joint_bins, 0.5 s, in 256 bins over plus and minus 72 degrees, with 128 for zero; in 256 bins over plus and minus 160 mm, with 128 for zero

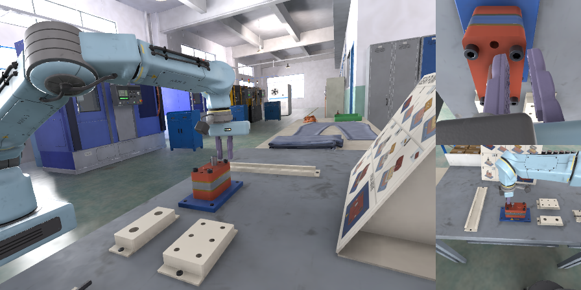R joints -87 -64 -106 80 -91 97 -62, 365 -513 102, 0 0 -100, 21 -98 0, 17. Torso joints 500. Camera -171 -785 237, 87 46 -18, 45 -89 -8

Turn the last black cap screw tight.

129 128 128 128 128 127 36 57 128
